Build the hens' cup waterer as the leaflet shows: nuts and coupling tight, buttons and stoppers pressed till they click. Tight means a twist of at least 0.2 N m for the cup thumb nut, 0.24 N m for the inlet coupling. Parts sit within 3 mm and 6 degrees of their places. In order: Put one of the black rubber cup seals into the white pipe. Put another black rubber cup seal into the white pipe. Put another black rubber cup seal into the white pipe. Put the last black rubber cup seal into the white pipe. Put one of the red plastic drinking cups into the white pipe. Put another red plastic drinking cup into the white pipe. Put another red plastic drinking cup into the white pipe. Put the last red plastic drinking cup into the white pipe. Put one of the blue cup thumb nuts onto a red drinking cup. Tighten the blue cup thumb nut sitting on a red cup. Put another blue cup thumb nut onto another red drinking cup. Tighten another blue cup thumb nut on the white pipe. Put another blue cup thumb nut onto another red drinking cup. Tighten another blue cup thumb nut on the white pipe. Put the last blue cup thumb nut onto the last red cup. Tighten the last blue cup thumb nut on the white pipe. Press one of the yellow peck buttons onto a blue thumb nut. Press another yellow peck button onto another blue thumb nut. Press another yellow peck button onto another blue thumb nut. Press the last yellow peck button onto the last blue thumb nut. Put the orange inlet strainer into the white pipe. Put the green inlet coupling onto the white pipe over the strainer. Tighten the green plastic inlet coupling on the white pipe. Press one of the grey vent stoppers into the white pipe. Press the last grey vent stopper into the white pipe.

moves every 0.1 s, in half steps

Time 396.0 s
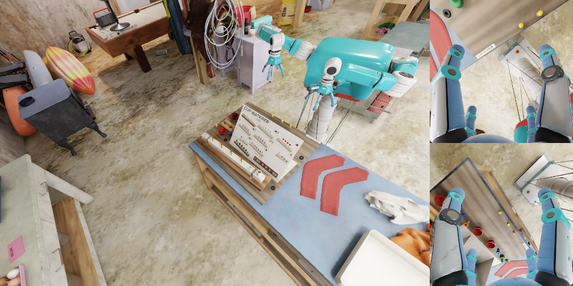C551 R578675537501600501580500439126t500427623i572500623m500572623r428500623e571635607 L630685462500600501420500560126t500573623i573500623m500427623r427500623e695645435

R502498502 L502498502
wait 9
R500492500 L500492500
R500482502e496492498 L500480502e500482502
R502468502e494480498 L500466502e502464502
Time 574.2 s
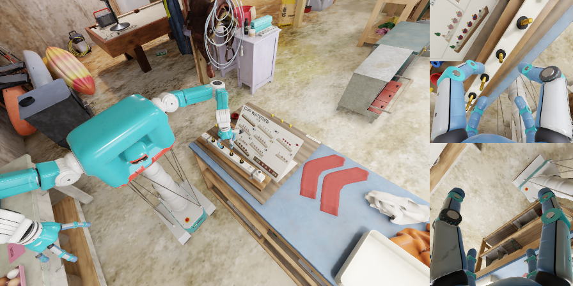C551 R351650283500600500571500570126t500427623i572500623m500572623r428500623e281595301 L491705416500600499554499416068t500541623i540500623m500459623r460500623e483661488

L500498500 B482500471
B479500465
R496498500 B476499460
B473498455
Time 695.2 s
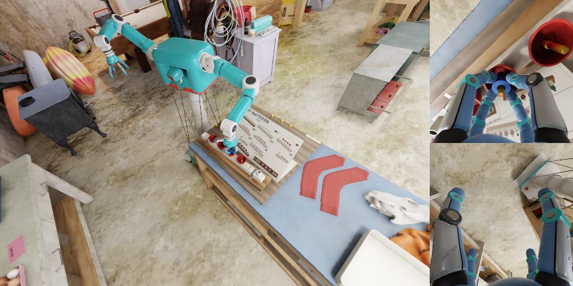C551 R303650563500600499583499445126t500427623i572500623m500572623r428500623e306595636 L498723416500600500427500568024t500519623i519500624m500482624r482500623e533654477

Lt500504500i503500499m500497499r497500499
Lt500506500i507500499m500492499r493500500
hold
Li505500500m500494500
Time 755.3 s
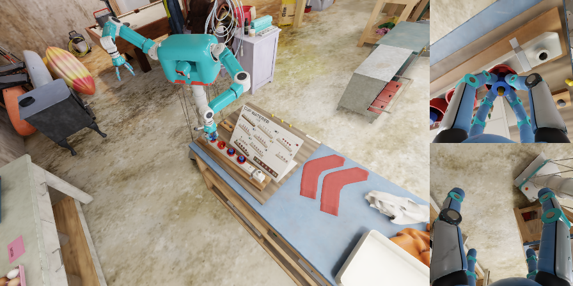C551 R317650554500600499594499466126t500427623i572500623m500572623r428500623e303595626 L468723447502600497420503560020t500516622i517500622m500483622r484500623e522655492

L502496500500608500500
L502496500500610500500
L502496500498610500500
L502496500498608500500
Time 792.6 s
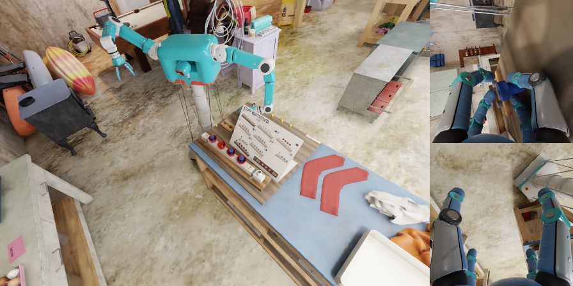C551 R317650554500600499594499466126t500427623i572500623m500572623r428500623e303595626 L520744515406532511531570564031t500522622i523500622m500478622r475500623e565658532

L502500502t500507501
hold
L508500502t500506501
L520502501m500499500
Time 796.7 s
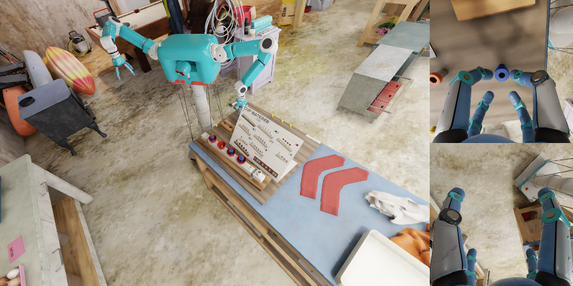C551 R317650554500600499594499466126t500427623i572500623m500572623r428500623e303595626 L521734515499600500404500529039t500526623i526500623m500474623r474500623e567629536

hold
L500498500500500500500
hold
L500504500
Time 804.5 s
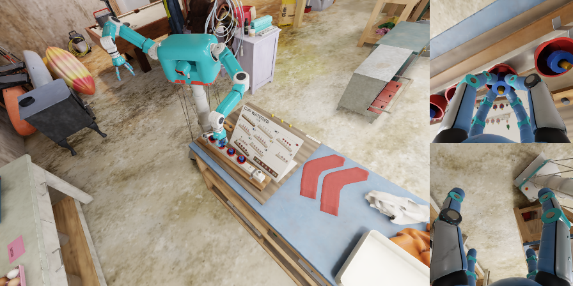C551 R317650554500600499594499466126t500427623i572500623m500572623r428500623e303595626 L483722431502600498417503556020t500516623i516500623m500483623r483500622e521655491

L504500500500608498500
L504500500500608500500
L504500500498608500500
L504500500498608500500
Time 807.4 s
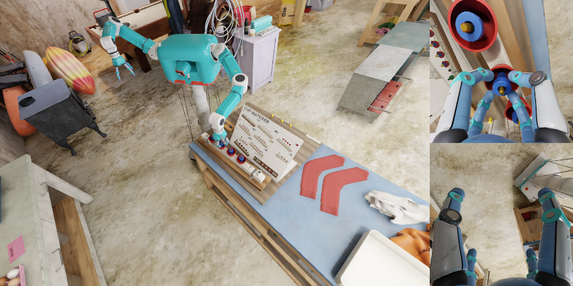C551 R317650554500600499594499466126t500427623i572500623m500572623r428500623e303595626 L483723431502600503458503409034t500523623i524500623m500476624r477500623e518657491

L500498500500382502500
L500498500500382502500
L502498502502382500500
L500496502502382500500
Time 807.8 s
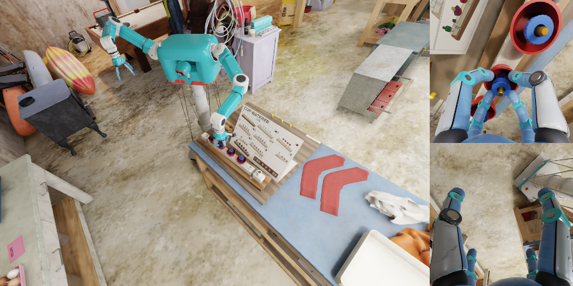C551 R317650554500600499594499466126t500427623i572500623m500572623r428500623e304595626 L483723431499600503554503416034t500523623i524500623m500476624r477500623e519658491

L500496502500382500500
L500498502500382500500
L502498502500382500500
L502498502500382502500
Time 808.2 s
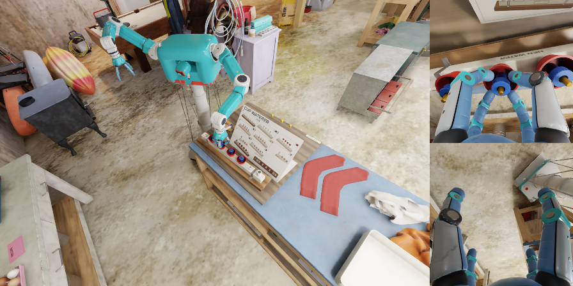C551 R317650554500600499594499466126t500427623i572500623m500572623r428500623e304595626 L483723431497600501599503490034t500523623i524500623m500476624r477500623e521659492

L500496502500390502500
L500496500502430500500
hold
L500498502500496500500
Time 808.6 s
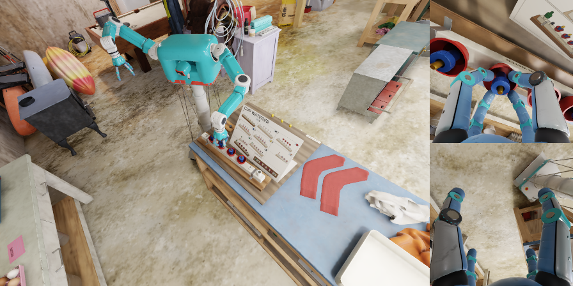C551 R317650554500600499594499466126t500427623i572500623m500572623r428500623e304595626 L483723431497600499591503542034t500523623i524500623m500476624r477500623e521660493

hold
hold
L500498500500504500500t500496500i496500500m500505499r503500500
L500498500500510500500t500495500i495500500m500506499r504500500
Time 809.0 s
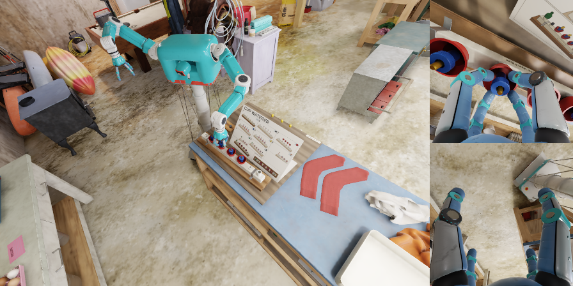C551 R317650554500600499594499466126t500427623i572500623m500572623r428500623e304595626 L483723431497600499591503541033t500523623i523500623m500477623r477500623e522660493

L500496502500524500500t500495500i495500500m500506500
L500496502500542500500t500495500i495500500m500505500r504500500
L500496502500570500500t500495500i495500500m500499500r504500500
L500498500498596500500t500499500i499500500r504500501
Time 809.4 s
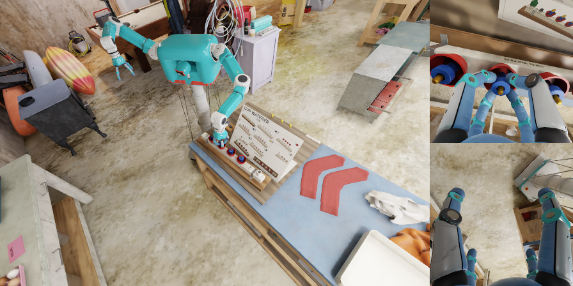C551 R317650554500600499594499466126t500427623i572500623m500572623r428500623e303595626 L483723431497600500600503509024t500518624i519500624m500481624r481500623e521659492

L500498500498606500500t500498499i497500499m500503499r501500500
L500498502500608500500t500493496i489500495m500513495r509500496
L500498502500610500500t500486493i480500490m500520491r517500491
L500498502498610500500t500487494i482500491m500518492r516500491
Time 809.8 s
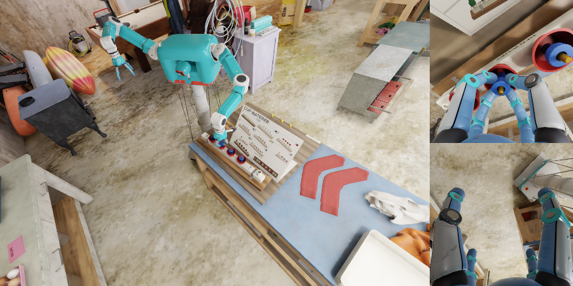C551 R317650554500600499594499466126t500427623i572500623m500572623r428500623e303595626 L483723431498600503575504434021t500517623i517500623m500482623r483500623e520658492

L500498502498608500500
L502496502498608498500i484500492m500516492
L502498502498608498500
L502498502500608500500t500488494i483500491m500517491r516500491
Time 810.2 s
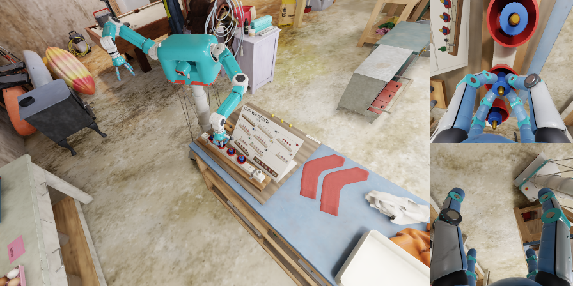C551 R317650554500600499594499466126t500427623i572500623m500572623r428500623e303595626 L483723431500600503503503400021t500516623i517500623m500482623r483500623e519657491

L502496502500608500500t500486493i481500490m500520490r518500490
L502498502498610500500t500485492i479500488m500521488r520500488
L502498502498610500500t500484491i478500487m500522487r521500487
L502496502498608498500
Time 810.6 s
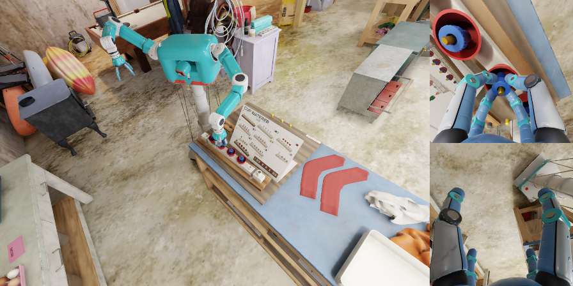C551 R317650554500600499594499466126t500427623i572500623m500572623r428500623e303595626 L483723431502600502428503431020t500516623i517500623m500483623r483500622e519656491

L502496502500608498500m500522488r521501488
L504496502500608500500
L504496502500608500500
L504496502498608500500
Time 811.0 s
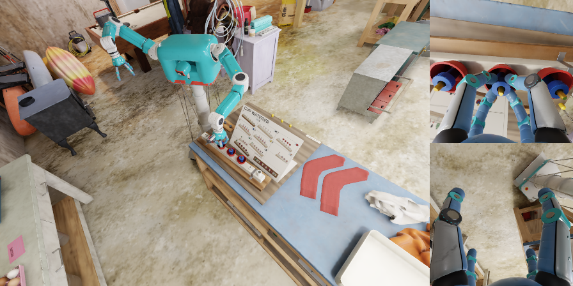C551 R317650554500600499594499466126t500427623i572500623m500572623r428500623e304595626 L483723431503600500400503495020t500516623i517500623m500483623r483500622e520655491

L504496500498608500500
L504496500500608500500
L504496500500608500500
L504496500498608500500i478501487r521501488
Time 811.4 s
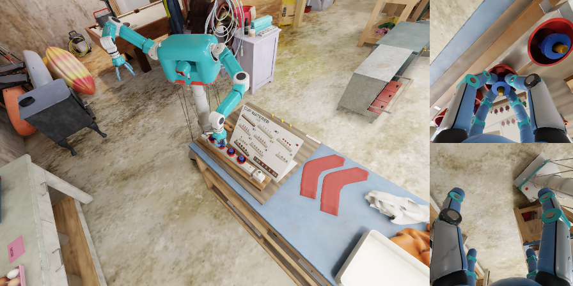C551 R317650554500600499594499466126t500427623i572500623m500572623r428500623e304595626 L483723431501600498436503577020t500516623i517500623m500483623r483500622e521654491

L504496500498608500500i478501487r521501488
L504496500498610498500i478501487r521501488
L502496500498608498500i478501487r521501488
L502496500500602500500i478502487r520502488
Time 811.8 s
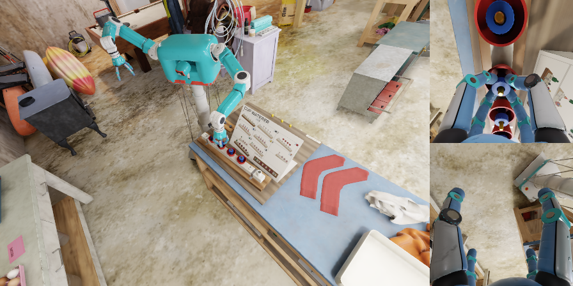C551 R317650554500600499594499466126t500427623i572500623m500572623r428500623e304595626 L483723431500600497513503599020t500516623i517500623m500483623r483500622e522654492

L502496498500562500500i478502488r521502488
L502496500500522500500i478502488r521502488
Li478502488r520502488
Lt500487493i481502490m500519490r517502490
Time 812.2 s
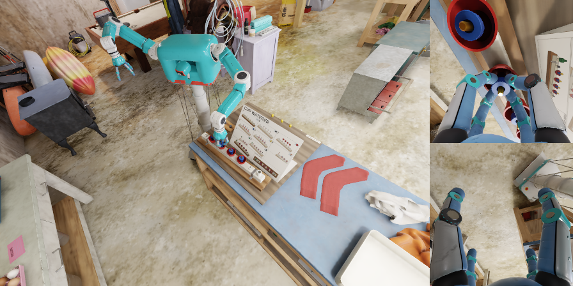C551 R317650554500600499594499466126t500427623i572500623m500572623r428500623e303595626 L483723431498600498540503591020t500516623i517500623m500483623r484500622e522654492

L502496500498498500500t500492496i488502495m500512495r511502495
L502496500498496500500t500497499i496501499m500504499r504501499
L502496500500490500500t500501500i501500500m500499500r499500500
L502498500500476500500t500502500i502500500m500498500r498500500
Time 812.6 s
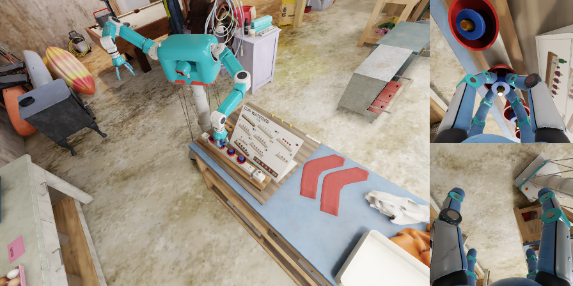C551 R317650554500600499594499466126t500427623i572500623m500572623r428500623e303595626 L483723431498600497537503593023t500517623i518500624m500482623r483500623e522654492

L500498500500456500500t500503499i502500499m500497499r497500499
L500498500500424500500t500504499i503500499m500496499r496500499
L498498500500398500500t500504500i504500499m500496500r496500500
L498498502500386502500
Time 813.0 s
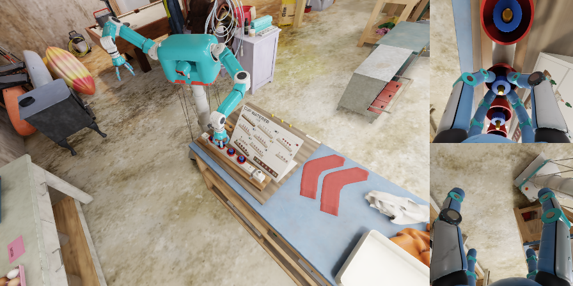C551 R317650554500600499594499466126t500427623i572500623m500572623r428500623e303595626 L483723431500600497484503599030t500522623i522500623m500478622r479500622e522654491

L500496502500382502500r498500501
L502498502502382500500t500501500i501500500r498500501
L500498502502382500500
L498496502500382500500
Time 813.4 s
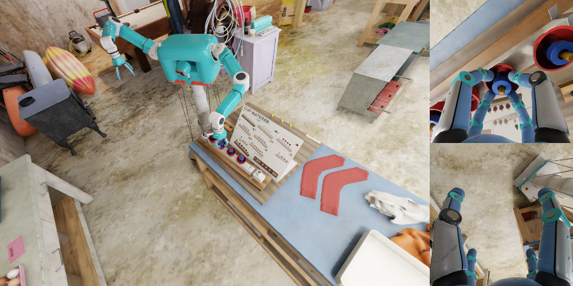C551 R317650554500600499594499466126t500427623i572500623m500572623r428500623e303595626 L483723431503600499413503550033t500523623i524500623m500477623r477500623e520655491

L500496500500382500500
L500498500500380502500e492510498
L500498502500382502500
L500498502500382500500
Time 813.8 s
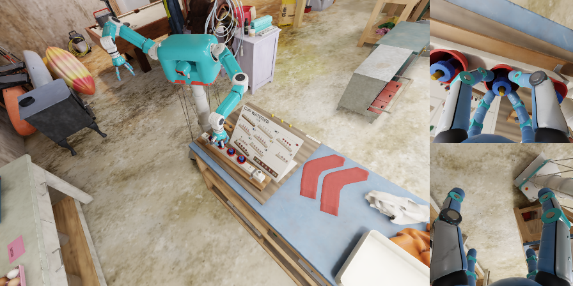C551 R317650554500600499594499466126t500427623i572500623m500572623r428500623e303595626 L483723431503600501407503463033t500523623i524500623m500477623r477500623e519656491

L502496500500382500500
L502496500500382500500
L500498502502382500500
L500498502502382500500
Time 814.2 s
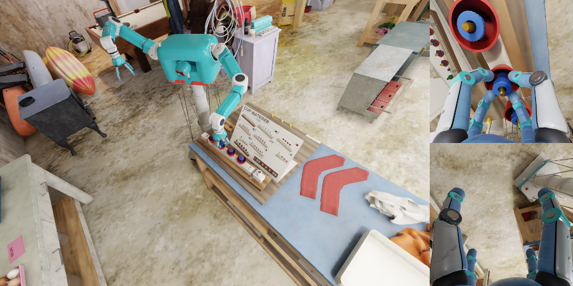C551 R317650554500600499594499466126t500427623i572500623m500572623r428500623e303595626 L483723431501600503471503404033t500523623i524500623m500477623r477500623e518657491

L500496502500382500500
L500496502500382500500
L502498502500382502500e508514506
L502498500500382502500
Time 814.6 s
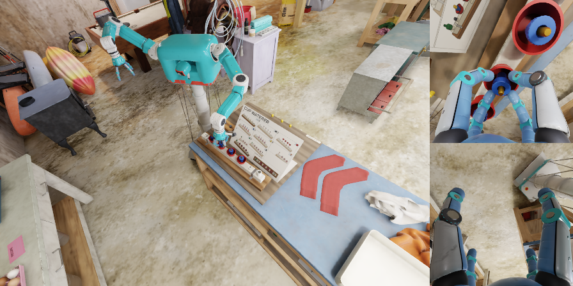C551 R317650554500600499594499466126t500427623i572500623m500572623r428500623e303595626 L483723431498600503557503418033t500523623i524500623m500477623r477500623e519658491

L500498502502382500500
L500496502502382500500
L500498502500382500500
L502498502500382500500
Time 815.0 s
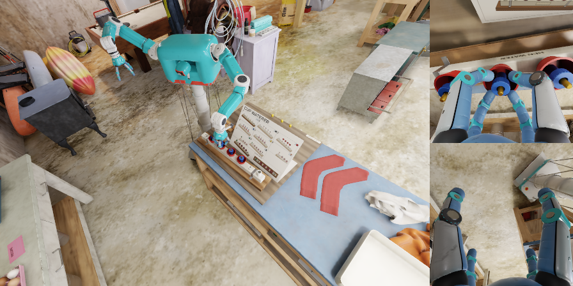C551 R317650554500600499594499466126t500427623i572500623m500572623r428500623e303595626 L483723431497600501600503493033t500523623i524500623m500477623r477500623e521660492

L500496502500390502500
L500496500500430500500
L500498500502476500500
L500498502
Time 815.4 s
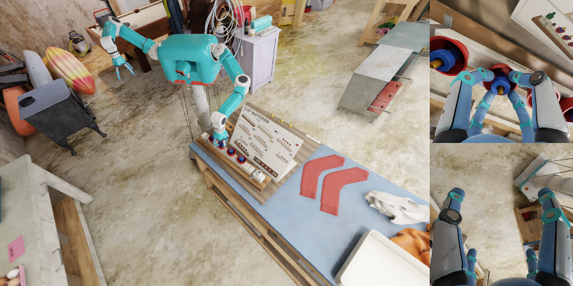C551 R317650554500600499594499466126t500427623i572500623m500572623r428500623e304595626 L483723431497600499590503544033t500523623i524500623m500477623r477500623e521660493

L500498502500500500500
hold
hold
L500496502500504500500t500496500i497500500m500504500r504500500
L502496502500510500500t500495500i490500500
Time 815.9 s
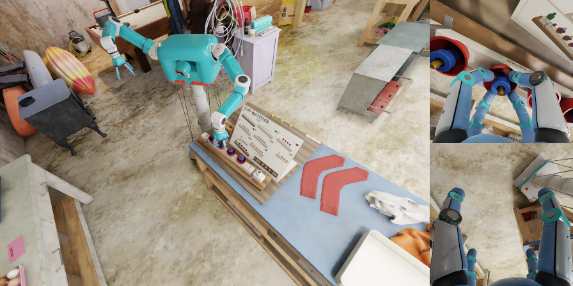C551 R317650554500600499594499466126t500427623i572500623m500572623r428500623e303595626 L483723431497600499590503543032t500523623i524500623m500477623r477500623e521660493

L502496500500524500500m500505500r505500500
L500498500498542500500t500495500i495500500m500505500r505500500
L500498500498570500500t500495500i500500499m500505500r505500500
L502498500500594500500t500499499i496500498m500501499r501500499
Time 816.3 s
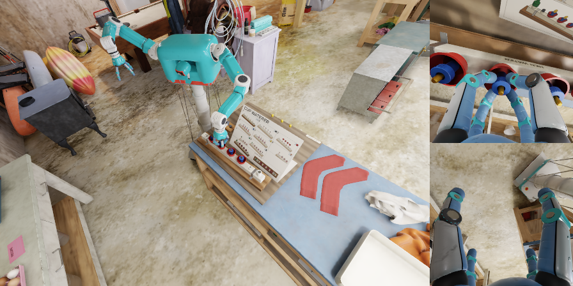C551 R317650554500600499594499466126t500427623i572500623m500572623r428500623e303595626 L483723431497600500599503511024t500518624i519500624m500481624r482500624e521660492

L502500500500606500500t500494496i487500494m500510495r509500495
L500498502498610500500t500489494i480500491m500517491r516500492
L500498502498610498500
L502496500498608498500
